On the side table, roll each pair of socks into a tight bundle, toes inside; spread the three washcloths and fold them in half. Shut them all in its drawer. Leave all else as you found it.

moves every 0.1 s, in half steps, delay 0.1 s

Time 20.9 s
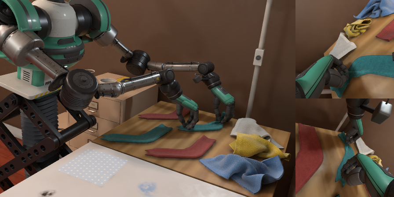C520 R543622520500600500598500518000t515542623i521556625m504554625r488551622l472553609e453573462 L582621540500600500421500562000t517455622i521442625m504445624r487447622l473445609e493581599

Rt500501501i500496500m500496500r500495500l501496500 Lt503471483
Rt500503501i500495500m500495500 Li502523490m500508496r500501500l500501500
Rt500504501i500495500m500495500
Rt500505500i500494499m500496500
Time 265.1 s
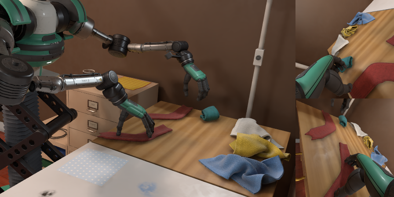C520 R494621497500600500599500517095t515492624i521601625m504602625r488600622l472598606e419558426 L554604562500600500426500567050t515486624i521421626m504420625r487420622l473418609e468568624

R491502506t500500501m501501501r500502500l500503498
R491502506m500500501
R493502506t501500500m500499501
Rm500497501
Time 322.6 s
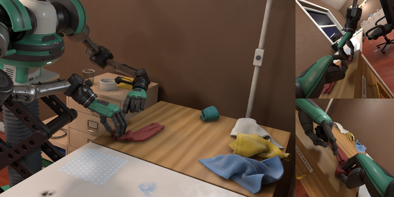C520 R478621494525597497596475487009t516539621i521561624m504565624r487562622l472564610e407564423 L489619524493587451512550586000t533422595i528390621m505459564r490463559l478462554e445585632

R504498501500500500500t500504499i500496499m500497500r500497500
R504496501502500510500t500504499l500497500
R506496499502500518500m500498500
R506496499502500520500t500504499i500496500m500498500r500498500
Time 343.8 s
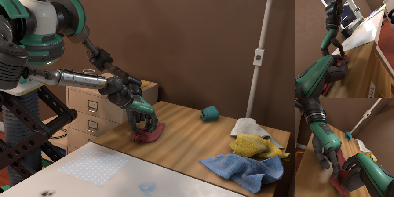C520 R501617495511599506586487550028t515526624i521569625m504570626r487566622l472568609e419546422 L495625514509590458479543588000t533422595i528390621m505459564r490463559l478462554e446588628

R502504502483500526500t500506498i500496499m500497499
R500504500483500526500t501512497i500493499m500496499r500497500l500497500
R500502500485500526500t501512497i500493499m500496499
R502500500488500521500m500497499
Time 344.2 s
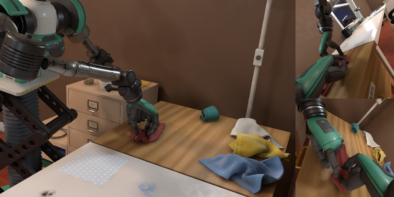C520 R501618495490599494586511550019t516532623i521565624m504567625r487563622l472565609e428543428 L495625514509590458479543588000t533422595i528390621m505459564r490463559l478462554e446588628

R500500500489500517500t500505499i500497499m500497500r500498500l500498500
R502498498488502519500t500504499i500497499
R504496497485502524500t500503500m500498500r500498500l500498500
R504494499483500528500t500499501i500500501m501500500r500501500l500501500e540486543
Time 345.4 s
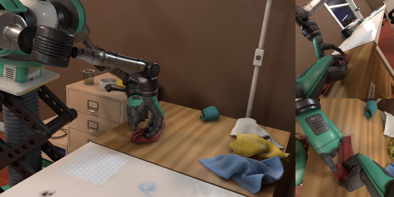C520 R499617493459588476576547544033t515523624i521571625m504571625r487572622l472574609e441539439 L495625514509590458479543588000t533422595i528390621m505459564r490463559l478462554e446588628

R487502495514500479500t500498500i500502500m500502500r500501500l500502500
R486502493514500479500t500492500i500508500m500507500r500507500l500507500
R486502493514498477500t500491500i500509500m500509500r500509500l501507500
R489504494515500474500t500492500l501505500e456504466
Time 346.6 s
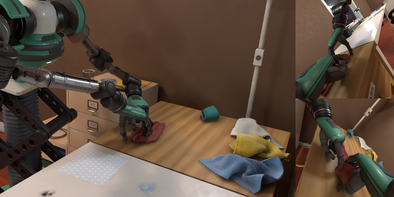C520 R495620491513599508585485550058t514511624i521583625m504583625r487584622l473586609e413547419 L495625514509590458479543588000t533422595i528390621m505459564r490463559l478462554e446588628

hold
R502504500t501497500i500503500m500503500r500503500l500502500
R504502501t501496500
R504502501i500502500
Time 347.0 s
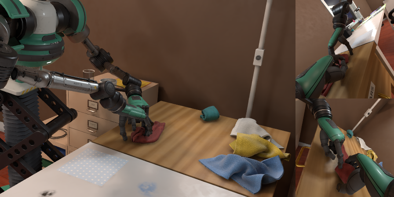C520 R495620491513599507585485550059t514510624i521584625m504584625r487585622l472587609e413547419 L495625514509590458479543588000t533422595i528390621m505459564r490463559l478462554e446588628

R507502503t502493500i500504500m500504500r500504500l500503499
R507500503498502502500t502495500i500502500m500502500r500502500l500502499
R507500503t502491500i500505500m500505500r500505500l500505498
R507500503t501494500i500502500m500502500r500502500l500502500
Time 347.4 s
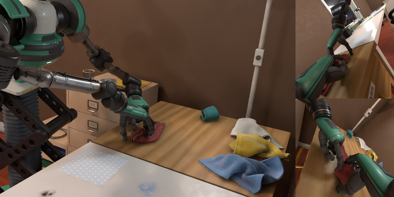C520 R497620492512599507586486550069t515505624i521588625m504588625r487589622l472590609e414547420 L495625514509590458479543588000t533422595i528390621m505459564r490463559l478462554e446588628

R505498503t500492500i500505500m500505500r500505500l500504499
R503496504502500498500l500503499
R505494503i500505500m500505500r500504500l500504499
R504494501502500498500t499500500i500504500m500505500r500504500l500503498
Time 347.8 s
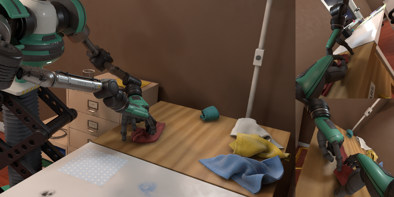C520 R498620493512599507586486549083t516495624i521594626m504593625r487594622l472595607e415547420 L495625514509590458479543588000t533422595i528390621m505459564r490463559l478462554e446588628

R504494501501498496500i500503500
R502496502501500496500i500502500r500503500l500502499
R498494502506500491500l500499501
R496490501509500486500m500501500l500499501
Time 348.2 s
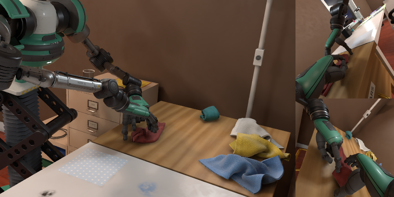C520 R499618493515598508585482549087t515496624i521598626m504598625r487598622l472598605e414548420 L495625514509590458479543588000t533422595i528390621m505459564r490463559l478462554e446588628

R493490497511500483500l500501500
R495490497510500481500t500499500i500501500
R495490497510500481500
R496490499511500483500t500502500i500498500m500498500r500499500l500499500
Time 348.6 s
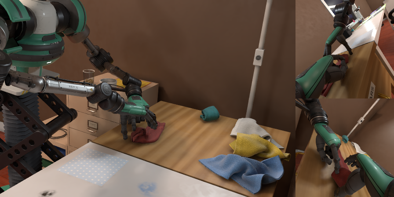C520 R498616493526595515582470548088t515495624i521598626m504598625r487599622l472598606e408551418 L495625514509590458479543588000t533422595i528390621m505459564r490463559l478462554e446588628

R494496499509500486500t500506501m500499500r500498500
R491500496506500491500t500502500i500499500m500498500r500499500l500498501
R491500496505500493500t500501500m500499500r500497500
R493500497505500493500t500505501i500497501m500498500r500495500l500499500
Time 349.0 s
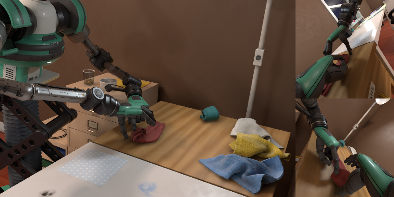C520 R497615492536591521579458545083t515498625i521597626m504597625r487597622l473594607e400556418 L495625514509590458479543588000t533422595i528390621m505459564r490463559l478462554e446588628

R493502497505500493500t500504500i500496500m500496500r500497500
R493500495504500491500m500495500r500496500l500498501
R493500495504500491500t500501499i500498499m500495500r500496500l500498501
R493502495505500493500t500503500i500497500m500495500l500496502
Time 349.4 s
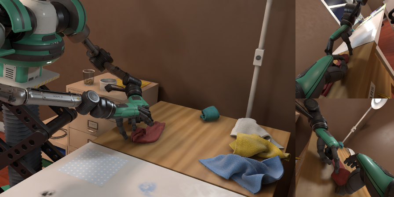C520 R496615492541588523576453544076t515502625i521593626m504593625r487593622l473593607e397559418 L495625514509590458479543588000t533422595i528390621m505459564r490463559l478462554e446588628

R493502495505500493500t500504500i500496500m500495500r500496500
R493500495505500493500i500495500
R495500497t500503500i500499500m500499500
Rt500501500i500499500
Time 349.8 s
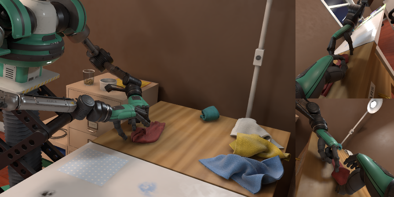C520 R495615491546585526573447543067t515506625i521589626m504587625r487588622l473589609e392562418 L495625514509590458479543588000t533422595i528390621m505459564r490463559l478462554e446588628

Rt500502500i500498500m500499500
Rt500508500i500495500m500497500
R498500500t500499500i500501500m500499500r500498500l500499500
R496502499502500498500t500504500i500498500m500498500
R493502497t500499500i500498500m500498500l499501500
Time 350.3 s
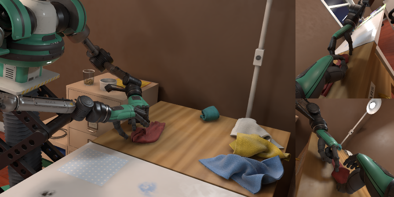C520 R494616491546585526573447543060t515511625i521585626m504585625r487587622l473587610e391563418 L495625514509590458479543588000t533422595i528390621m505459564r490463559l478462554e446588628

R491504496502500498500t500504500m500499500r500498500l499501499
R493502495t499500500m500498500l499504499
R498504500499500504500t500502500i500499500r500494500l500497499
R502504502494500509500t500506500i500496500m500497500r500493500l500493499
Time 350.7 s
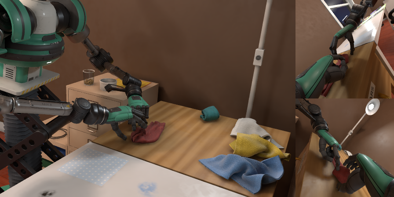C520 R493616490547584527573445542057t515512625i521584626m504583625r487584622l472588610e389564419 L495625514509590458479543588000t533422595i528390621m505459564r490463559l478462554e446588628

R505504503491500514500t500501500i500499500m500499500r500497500l500497499
R504504501491500516500t500505499i500496499m500497499r500496500l500496500e543458489
R504504501491500514500t500497500i500500499m500499500r500503500l500503500
R502506500491500514500i500501500
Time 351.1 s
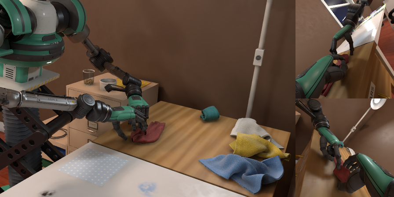C520 R494618490538590522578456545049t515516624i521580625m504581625r487578622l473581609e397556417 L495625514509590458479543588000t533422595i528390621m505459564r490463559l478462554e446588628

R503504504491500516500m500501500
R504506501489500517500t500496500m500501500
R504506501489500517500t500495500
R504506501491500516500
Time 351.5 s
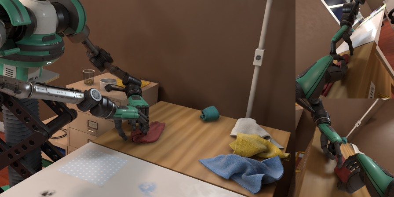C520 R494619491528595516582468547051t516516624i521582625m504581625r487582622l473584609e405550417 L495625514509590458479543588000t533422595i528390621m505459564r490463559l478462554e446588628

R504506501491500514500t499494500
R504508501491500514500t499493500e534476507
hold
Rt499493500
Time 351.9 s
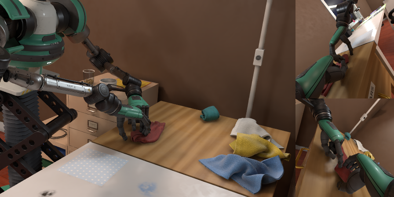C520 R494620491518598510585479549052t515514624i521582625m504582625r487582622l473584609e410546418 L495625514509590458479543588000t533422595i528390621m505459564r490463559l478462554e446588628

Rt499493500
R500504498500500500500
hold
Rt499494500
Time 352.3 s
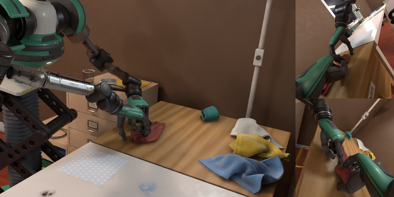C520 R495620491517598510585481549055t515512624i521582625m504582625r487582622l473584609e411545418 L495625514509590458479543588000t533422595i528390621m505459564r490463559l478462554e446588628

Rt499499500i500497500m500498500r500498500l500498500 L500498500
R500504500502500498500t500503500i500498500m500499500r500494500l500494500 L499492504
R500504502503500495500t500509500i500496500m500498500 L500486508
R503504504505500493500t501514499i500494500m500497500 L500482510
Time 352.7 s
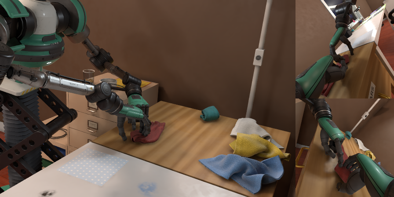C520 R494620491517598510585480549053t515512624i521580625m504581625r487578622l473580609e411545418 L495624514509590458479543588000t533422595i528390621m505459564r490463559l478462554e446588628

R505504505506500491500t501511499r500498500l500498500 L502484510
R505504505506500491500t501511498i500493499m500495499r500496500l500496500 L502486510
R505502503506500491500t500506499m500495499r500494500l500495500 L502488512
R504500501504500491500t500508499i500494499m500494499l500495500 L503488514
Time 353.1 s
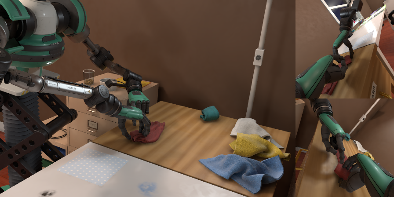C520 R496620492523596514583473548031t516528623i521572625m504575624r487573622l472575609e409549418 L495621517509590458479543588000t533422595i528390621m505459564r490463559l478462554e446586631

R502500502504500491500t500507499i500494499m500495500r500496500l500496500 L503488514
R503500504506500491500t500506499m500496500r500497500l500497500 L503490514
R503500504507500492500t500505499i500495500m500496500r500496500l500496500 L501490514
R505500503505500493500t500504499i500496500m500496500r500496500l500496500 L501490514
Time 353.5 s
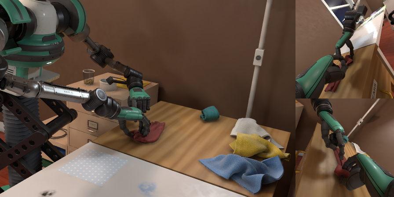C520 R497620492529594517582466547018t516535622i521567624m504569624r487568622l472570609e406553418 L496618520509590458479544588000t533422595i528390621m505459564r490463559l478462554e446584634

R505500503504500491500t500504500i500496500m500496500r500496500l500496500 L503490514
R503500504504500491500t500504500i500496500m500497500l500497500 L503490514
R503500504505500493500i500496500m500497500r500497500l500497500 L503490514
R505498503500500500500t500504499i500496499m500497500r500497500l500497500
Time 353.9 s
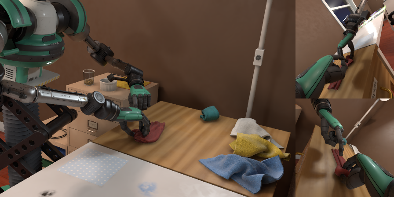C520 R498620493535592520579460546011t516538622i521563624m504565624r487564622l472565609e404556418 L496616523509590458479543588000t533422595i528390621m505459564r490463559l478462554e446581636

R505496503495500507500t500505499i500495499m500496500r500496500l500496500 L500498502
R505494503494500511500
R504494501494500511500m500497500r500498500
R504494501492500512500t501505499i499495499m500497500r500498500l500498500
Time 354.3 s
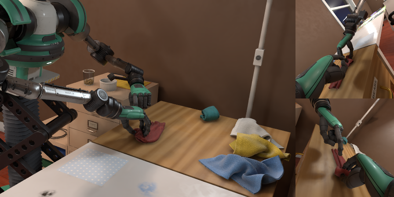C520 R498619493529594517582467547007t516539622i521561624m504562625r487560622l472562609e408552419 L496616523509590458479543588000t533422595i528390621m505459564r490463559l478462554e446581637

R504496501492500512500t501506498m500497499r500498500
Ri500494499m500497499r500498499l500498500
Rm500497499r500498499l500498500
hold
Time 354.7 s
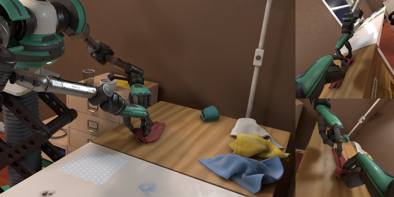C520 R499619494524596514583473548006t516540622i521560625m504560624r487558622l472560609e412549419 L496616523509590458479543588000t533422595i528390621m505459564r490463559l478462554e446581637

R500498500r500499500
R500498500498500502500t500505499r500499500
R505498503492498512500
R511496506484496522500r500499500l500499500e555450519
R514494507479496527500t500505499i499496499m500498500r500499500e565440527
